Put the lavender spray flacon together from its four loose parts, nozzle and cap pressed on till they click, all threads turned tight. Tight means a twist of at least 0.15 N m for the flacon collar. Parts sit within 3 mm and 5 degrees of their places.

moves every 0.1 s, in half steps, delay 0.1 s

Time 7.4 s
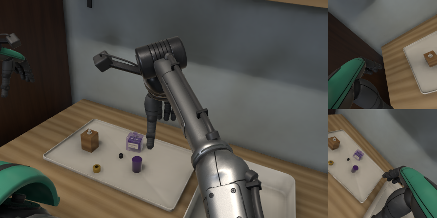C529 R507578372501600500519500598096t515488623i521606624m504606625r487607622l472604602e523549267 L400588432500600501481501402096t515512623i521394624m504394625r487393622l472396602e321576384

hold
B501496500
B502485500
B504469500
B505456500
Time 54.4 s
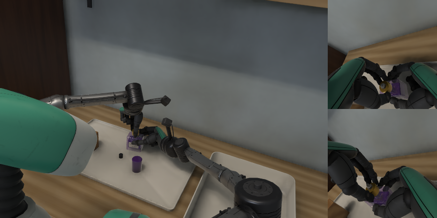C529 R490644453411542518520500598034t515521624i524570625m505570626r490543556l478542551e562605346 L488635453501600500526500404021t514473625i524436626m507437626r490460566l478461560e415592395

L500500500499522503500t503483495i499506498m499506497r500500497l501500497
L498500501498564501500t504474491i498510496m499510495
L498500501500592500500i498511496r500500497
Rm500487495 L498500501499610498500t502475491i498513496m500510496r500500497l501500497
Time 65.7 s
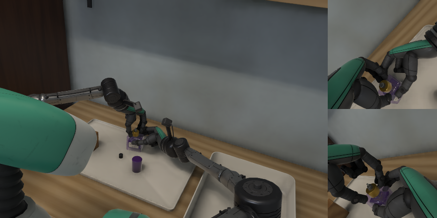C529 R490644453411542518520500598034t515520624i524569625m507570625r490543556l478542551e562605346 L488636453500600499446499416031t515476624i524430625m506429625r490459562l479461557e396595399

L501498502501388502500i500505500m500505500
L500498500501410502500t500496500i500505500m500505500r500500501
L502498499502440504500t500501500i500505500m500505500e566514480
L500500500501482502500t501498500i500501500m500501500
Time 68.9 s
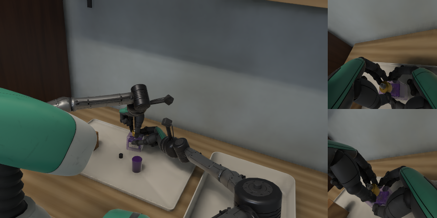C529 R490644453411542518520500598034t515521624i524570625m507570625r490543556l478542551e562605346 L488636453500600500532500405022t515474625i524436625m506437625r490460566l478461559e418593394

Lt502479494i498507498m500506497r500500497l501500497
L500500500500512500500t503473491i498512496m499510496
L499500503500530500500t503475491r500500497
L497500504499560498500t503475491i498513496m499510496r500500497l501499497
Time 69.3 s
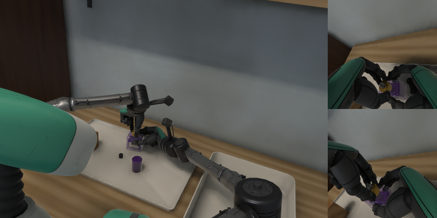C529 R490644453411542518520500598034t515521624i524570625m507570625r490543556l478542551e562605346 L489636453500600500523500403018t515470624i523437625m506438624r490460563l479461557e415593395

L499500503499588498500
L498500501499608498500r500500497
L498502501499616498500r500499497l500500498e417526517
L498502501499616498500t501477492m501508497l500500498
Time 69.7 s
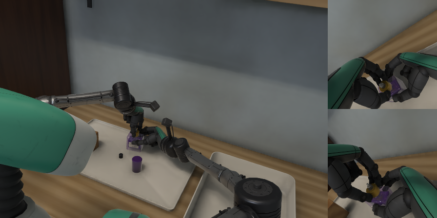C529 R490644453411542518520500598034t515521624i524570625m507570625r490543556l478542551e562605346 L488636453499600500466500406017t516470624i523436625m505438624r490460560l479460554e402595398

L498500501499612498500
L500500500499608498500t500478493i499512496r500499498l500499498
L500502500499606498500t500479493r500499498
L500502500499598498500t500487496i499507498m500505498r500500499l500500499
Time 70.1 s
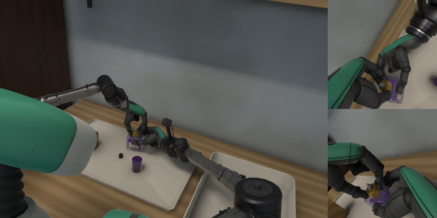C529 R490644453411542518520500598034t515521624i524570625m507570625r490543556l478542551e562605346 L488636453499600500407499463017t516469624i524436625m506438625r490459557l478459552e397603400

L499502498498576496500t500498500i499501500m500501500r500501501l500501501
L499502498499544498500t500501500i499499500m500499500
L499502498500502500500t499502500i500499500m500499500r500500501e497494499
L500500500501462502500t499502500i500498500m500498500
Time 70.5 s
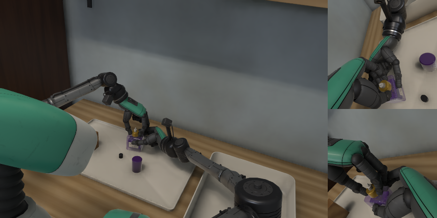C529 R490644453411542518520500598034t515521624i524570625m507570625r490543556l478542551e562605346 L489636453500600500400500496021t517471625i523434626m506436625r490460558l478460552e404604399

L498500501501426502500t500502500i500498500m500498500
L500500500500406500500t500504500i500495500m500495500r500500502l501500502
L500498500502398499500t499504500m500495500l501502503
L502498499502394499500i500498500r500499504l500501505e496456497
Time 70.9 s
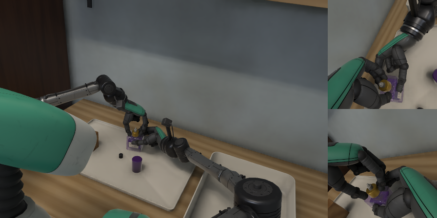C529 R490644453411542518520500598034t515521624i524570625m507570625r490543556l478542551e562605346 L488637453499600500419499441029t516475624i523430626m506432625r490460560l479461554e395601400

L502498499500388500500r500500504
L502498499500384500500
L503498501500384500500l501500502e581470484
L503498501501388502500t500497500i500503500m500502500r500500503l501500502
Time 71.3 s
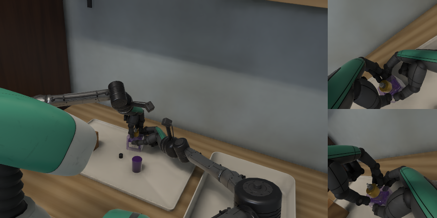C529 R490644453411542518520500598034t515521624i524570625m507570625r490543556l478542551e562605346 L488637453501600500484500401031t515476624i523430626m506430625r490460564l478461558e403594398

L500498500501410502500t500495500i500506500m500507500
L499500498499438503500t500495500m500504500
L499500498499466503500t500498500i500506500m500505500
Lt500500499m500505500
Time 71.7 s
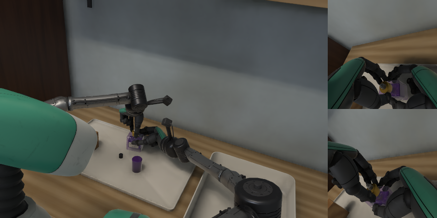C529 R490644453411542518520500598034t515521624i524570625m507570625r490543556l478542551e562605346 L488636453500600500531500405023t515473625i523436626m506435625r490460566l479461560e417593394

Lt501493498i500503499m500502499r500500499
Lt502485496i499506498m500505498r500500497l500500498
Lt503477493i499510496m499507496l501500497
L500500500500510500500r500500497
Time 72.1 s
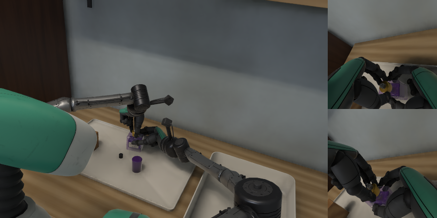C529 R490644453411542518520500598034t515521624i524570625m507570625r490543556l478542551e562605346 L488636453500600500532500405019t514471624i524437625m506438624r490460564l479461558e418593394

L501500502500532500500t502483495m500506498r500500497l501499497
L499500503499552498500t502482495e442496518
L499500503499562498500t502479494i498512497m500506498r500500497l500500498
L500500500499562498500t501476492i498512496m500508497r499500497l500500498
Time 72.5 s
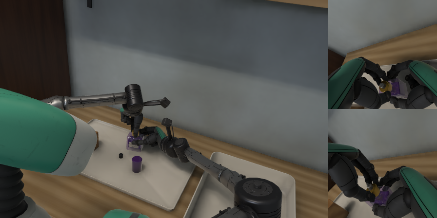C529 R490644454411542518520500598034t515521624i524570625m507570625r490543556l478542551e562605346 L488636453500600500508500400018t517471624i524437625m506439624r491460561l479460555e412593396

L500500500500562500500i497513496l500500498
L500500500500556500500t498478492m500507497r500499497l500499498
L503500501499540498500t497479493m500506498l500499498
L502500499499528498500t495480493m500505498r500499498e481502502
